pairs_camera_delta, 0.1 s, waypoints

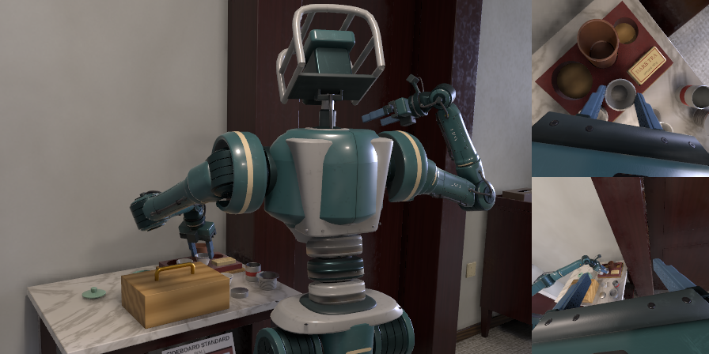R 332 -172 1536, -75 25 61, 63 0 77, 110. L -212 257 1706, 12 87 48, 94 6 -34, 52. Base. Camera 582, 2 -99 -14

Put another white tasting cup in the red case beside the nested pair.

R: position x=+0 y=-1 z=+0 | L: position x=+0 y=+2 z=+0 grip=-5 | base forward=+0 left=+0 turn_left=+0.0
